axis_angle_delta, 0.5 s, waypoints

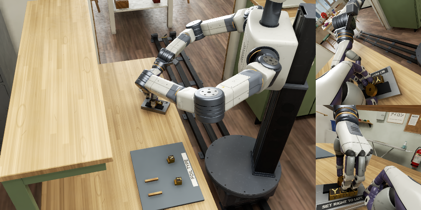R 546 139 27, -2 58 -81, 73 57 39, 0, tips 21 44 80, 17 51 125, 6 43 74, -10 40 66, -23 38 60. L 508 196 46, -1 1 -100, -4 100 1, 33, tips 15 -23 124, 23 -71 125, 6 -71 125, -10 -40 66, -21 -39 59. Base. Camera 326 1281 1004, 11 -74 -66, -99 -15 0

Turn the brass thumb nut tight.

right position: 0.0 -0.1 -0.7; rotation: -0.78 0.60 -0.15 0.8; thumb: 0.0 0.0 0.0; index: -0.1 0.0 -0.1; middle: 0.0 0.0 0.0; ring: 0.0 0.0 0.0; little: 0.0 0.0 0.1
left position: 0.1 0.0 0.0; rotation: -0.01 -0.01 1.00 40.5; gripper: 3.3; thumb: 0.0 0.0 0.0; index: 0.0 -0.1 0.0; middle: 0.0 0.0 0.0; ring: 0.0 0.0 -0.1; little: 0.1 0.0 -0.1
base: 0.0 0.0 0.0
